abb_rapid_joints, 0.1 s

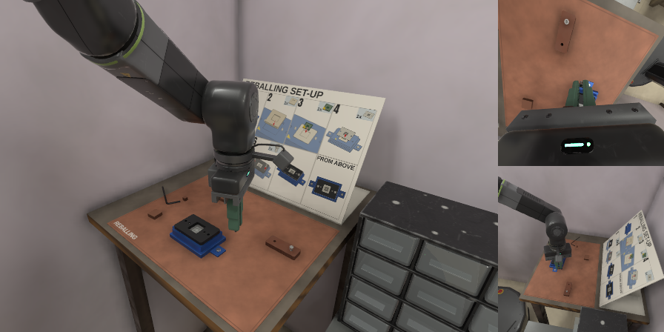R joints -39 40 83 0 57 -93, 501 268 68, -1 0 -100, -75 -66 1, 7. Torso joints 395. Base. Camera 276 -117 402, 50 75 -44, 83 -55 0
MoveAbsJ [-38.5,40.3,83.3,0.1,56.8,-93.1], vmax, fine, tool0;
g_MoveTo 6.8;
Set_torso [394.5];
Set_base [0.0,0.0,0.0];

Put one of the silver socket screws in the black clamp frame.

MoveAbsJ [-40.2,39.9,84.1,-0.1,56.2,-116.3], vmax, fine, tool0;
g_MoveTo 0.1;
Set_base [0.0,-0.1,0.0];
